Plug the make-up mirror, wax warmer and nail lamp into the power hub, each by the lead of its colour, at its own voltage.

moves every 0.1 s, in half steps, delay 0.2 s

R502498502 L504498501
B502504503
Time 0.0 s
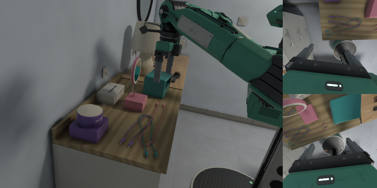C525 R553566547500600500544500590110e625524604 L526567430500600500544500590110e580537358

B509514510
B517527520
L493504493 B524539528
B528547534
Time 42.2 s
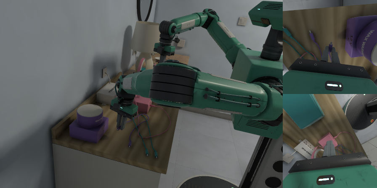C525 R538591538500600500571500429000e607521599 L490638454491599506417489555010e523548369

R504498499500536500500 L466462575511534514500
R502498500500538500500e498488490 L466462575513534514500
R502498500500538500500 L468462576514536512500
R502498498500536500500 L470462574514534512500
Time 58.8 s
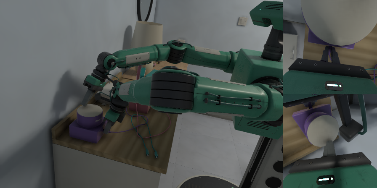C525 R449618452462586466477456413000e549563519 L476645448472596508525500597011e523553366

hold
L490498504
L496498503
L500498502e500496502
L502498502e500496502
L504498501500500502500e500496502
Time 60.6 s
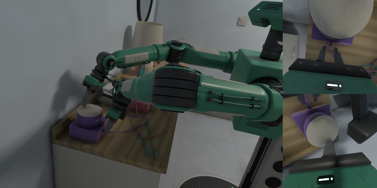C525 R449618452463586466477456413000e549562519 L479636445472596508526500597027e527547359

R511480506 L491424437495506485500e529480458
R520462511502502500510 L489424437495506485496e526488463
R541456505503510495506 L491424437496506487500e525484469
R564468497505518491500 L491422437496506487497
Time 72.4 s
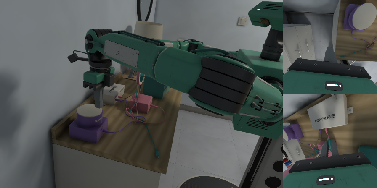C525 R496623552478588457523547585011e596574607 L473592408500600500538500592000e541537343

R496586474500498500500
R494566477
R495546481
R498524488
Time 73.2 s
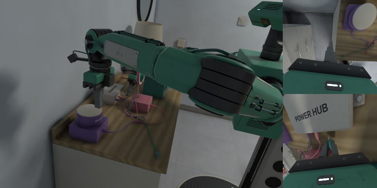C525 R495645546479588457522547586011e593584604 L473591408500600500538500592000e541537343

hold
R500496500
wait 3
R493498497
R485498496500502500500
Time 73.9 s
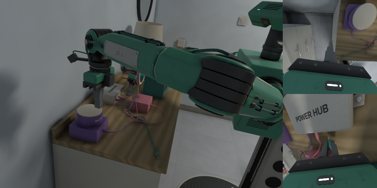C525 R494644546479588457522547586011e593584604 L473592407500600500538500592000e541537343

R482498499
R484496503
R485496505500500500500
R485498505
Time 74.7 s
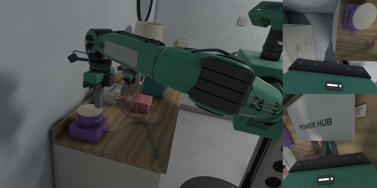C525 R488644547479588457523547585011e588585600 L473591408500600500538500592000e541537343

hold
hold
R490498502e488494492
R482498503
R478498504
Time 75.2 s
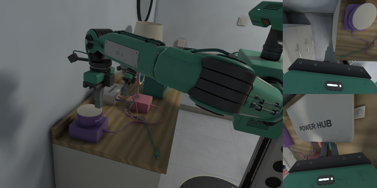C525 R487644547480588457523547585011e587584600 L473591408500600500538500592000e541537343

R478498504
hold
R481496505
hold
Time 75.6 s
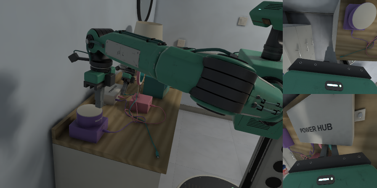C525 R486644547481588457522547586011e585584598 L474591408500600500538500592000e541537343

hold
R490496502
R498496500
R502496498
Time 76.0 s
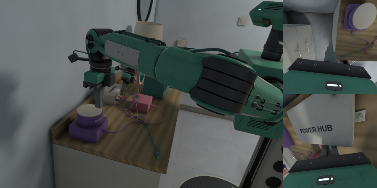C525 R486644547481588457522547586011e585584598 L474591407500600500538500592000e541537343

R504496497
R504496497
hold
hold
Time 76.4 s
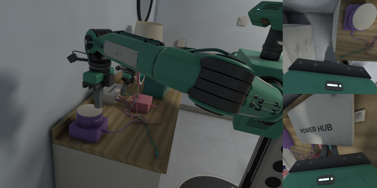C525 R486645547479588457523547585011e586584599 L473592408500600500538500592000e541537343

R504496497500500500516
hold
hold
hold
R507488505
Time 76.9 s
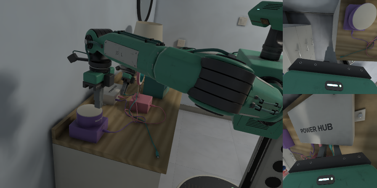C525 R486644547479588458523547585027e586584599 L473591407500600500538500592000e542537343

R512472512
R512446520500506502500
R507424527502518502500
R498406533502528502500
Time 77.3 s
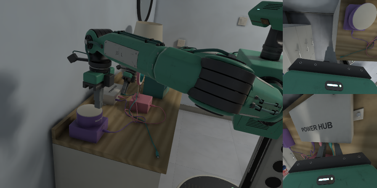C525 R487641549479588458523547585027e589581601 L473592407500600500538500592000e541537343

R490400534504534499500
R482400536504538499500
R479400534504540499500e495442497
R481400534506540499500
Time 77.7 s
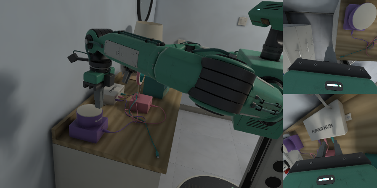C525 R486621555470589465540545580027e591571604 L473591408500600500538500592000e541537343

R483398533506540499500
R484400535506540499500
R484400535504538499500
R483400533506538499500
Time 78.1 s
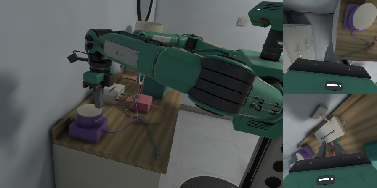C525 R482603562463590477560542568027e591562604 L473591407500600500538500592000e541537343

R484400535506540499500
R489404528506540499500
R493412519504538497500e480444467
R501422504504538497500
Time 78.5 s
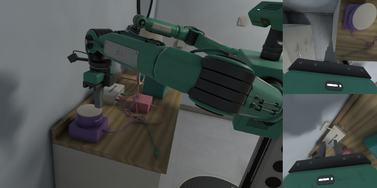C525 R478580570459591493579539547027e588548598 L473592407500600500538500592000e541537343

R509434490504540497500
R516448475504540497500
R524458461504538497500
R533470446503538495500
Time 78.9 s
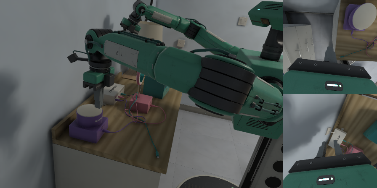C525 R478565570462592507590536524027e586537592 L473592407500600500538500592000e541537343

R541482430503538495500
R545490419503538495500
R548496413503540495500
R552496410501540496500
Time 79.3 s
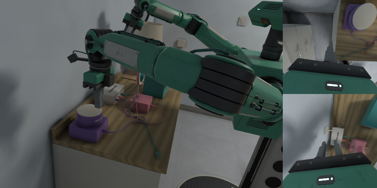C525 R485560558468593519594533499027e584530587 L473592407500600500538500592000e541537343

R553498408501540494500
R553496408499538494500e475472449
R551496408499538494500e482458440
R553498408499540496500e487448433
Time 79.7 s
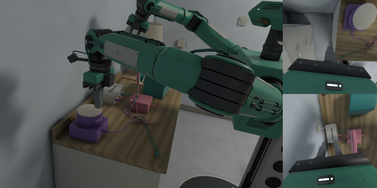C525 R495560539478593529591530472027e580524578 L473592407500600500538500592000e541537343

R553496408499540496500e493442426
R553496408499540494500e491448424
R553496408499540494500e494450420
R553498408499540494500e493462424
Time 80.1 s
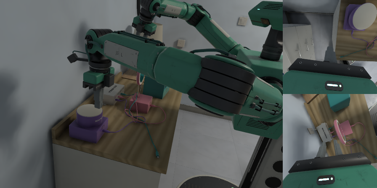C525 R506560519490594533581527448027e579513564 L473592407500600500538500592000e541537343

R553498406497538494500e488476429
R553498406497538494500
R553496406497538496500
R553496406497540496500
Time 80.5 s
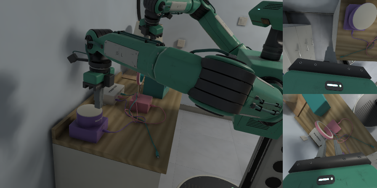C525 R517559499504594533564523427027e577506549 L473592407500600500538500592000e541537343

R553496406495540495500
R553498404495540495500
R551498404495538497500e497494436
R553498404495538497500e499492435
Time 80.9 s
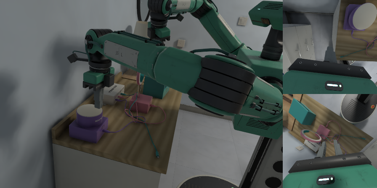C525 R527559479516594529541520411027e575504536 L473592407500600500538500592000e541537343

R553496404495540497500
R551496404495540497500
R549500406495538497500
R546504411493538497503
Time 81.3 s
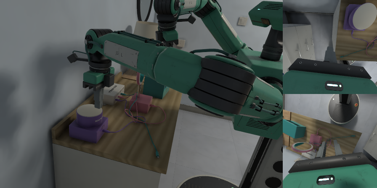C525 R538559458525594521515517403027e576502523 L473591407500600500538500592000e541537343

R541514418493538497500
R530524428494538499500
R522536437494538499500e499506468
R513548447494538499500
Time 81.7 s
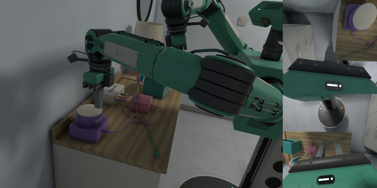C525 R546561440532594510488514402030e576502515 L473592407500600500538500592000e541537343

R505562459494540499500
R497574470494540499500
R487584482494538499500
R482592487494538501500
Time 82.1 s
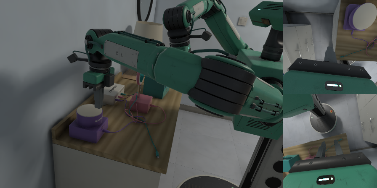C525 R548572429533594497460511409030e575504511 L473592407500600500538500592000e541537343

R478598490494538501500
R478600492494538501500
R476600492494538503500
R477600494494538503500e468544501
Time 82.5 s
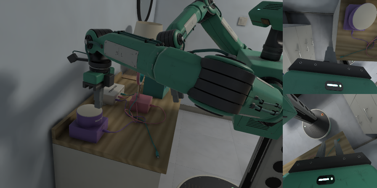C525 R544592426531594484437508423030e569511512 L473592407500600500538500592000e541537343

R477600494494538503500e459560509
R475600494494538503500e454574518
R476600492494538503500e458576513
R479598494497538505500e461574511
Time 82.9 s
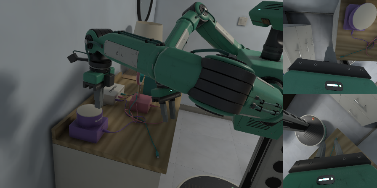C525 R538614424524593473418504443030e562522514 L473592407500600500538500592000e541537343

R485592496497536505500e466574512
R491576497497530505500e475560508
R496556499496522503500e486540498
R498532500498514502500e491524497
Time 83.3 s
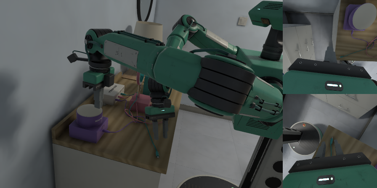C525 R534634422514593465406501467030e555536516 L473592407500600500538500592000e541537343

hold
R502500502
R502498502
hold
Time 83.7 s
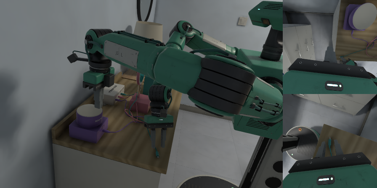C525 R533640422510593463403500475030e554538516 L473592407500600500538500592000e541537343

hold
R506512501
R508528501500498500500e490532500
R508536499e485548505
R504536499e487546504
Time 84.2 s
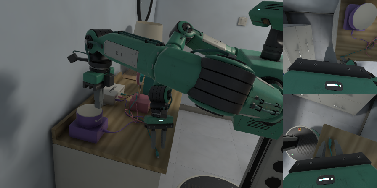C525 R534643422510593464403500474030e554540516 L473592407500600500538500592000e541537343

R504532501e490538500
R504526501e492532501
R502514502
hold
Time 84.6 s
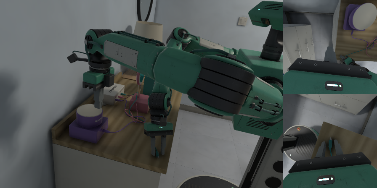C525 R535650422510593464404500474030e552547517 L473592407500600500538500592000e541537343

R502506502500500500470
hold
R498506500500500502500
hold
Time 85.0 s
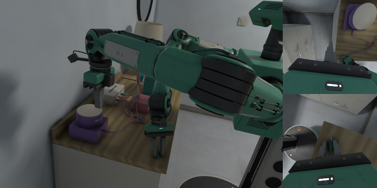C525 R535650422511592463404501474011e551548517 L474591407500600500538500592000e541537343

hold
hold
R498486502500498502500
R499466508500494502500
R508450521500482502500
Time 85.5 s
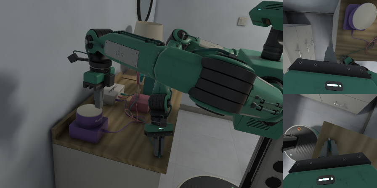C525 R535650422510593464404500473011e552548517 L473592407500600500538500592000e541537343

R514448536500470500500
R516458544502464500500
R514468546502462500500
R516472544502460500500
